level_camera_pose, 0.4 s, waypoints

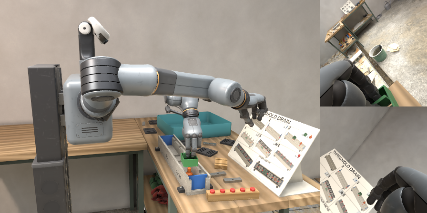R 320 237 879, 38 87 32, 67 -50 55, 19, tips 17 29 124, 25 65 125, 6 64 124, -13 40 67. L 113 394 963, 1 100 -2, -9 2 100, 1, tips 16 -37 123, 24 -55 125, 6 -55 124, -13 -42 57. Base. Camera 565, 0 21 98, 100 0 0
R580559470538587532567450555019t500500500i500500500m500500500r500500500 L528598491501600498491502600001t500500500i500500500m500500500r500500500 B500500500

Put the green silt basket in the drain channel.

Ri500499500m500499500 L524598526500600498489502599000t502487495i499508497m500505497r500501500
